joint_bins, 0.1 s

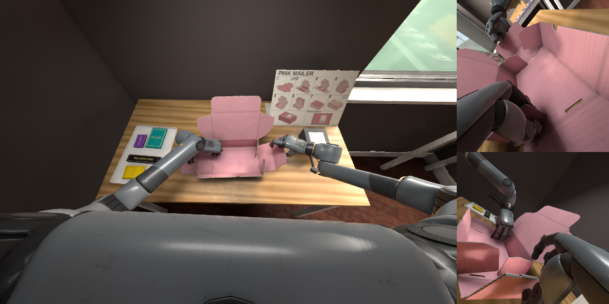R joints 24 66 -74 83 11 39 39, 492 -215 895, 21 49 -84, 41 74 54, 33, tips 18 12 110, 27 80 112, 6 44 75, -13 40 67. L joints 10 28 -37 93 52 -51 -56, 495 90 820, 20 1 -98, -17 98 -2, 0, tips 18 -39 123, 24 -53 124, 6 -52 123, -13 -50 120. Torso joints 805. Base. Head 3 61. Camera 110 2 1542, 48 2 -88, 4 -100 0

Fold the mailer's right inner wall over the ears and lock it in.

128 130 130 136 128 122 129 87 128 128 128 128 128 128 128 128 128 128 128 128 128 128 128 128 128 128 128 0 128 128 128 128 128 128 128 128 128 128 128 128 128 128 128 128 128 128
